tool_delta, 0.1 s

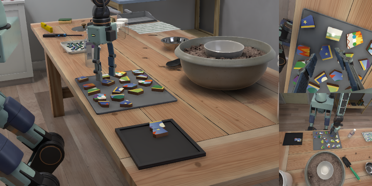R -141 462 1391, 1 100 0, 61 0 79, 58. Base. Camera 510, -1 37 93, 100 3 0

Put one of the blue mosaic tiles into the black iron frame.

R500500509
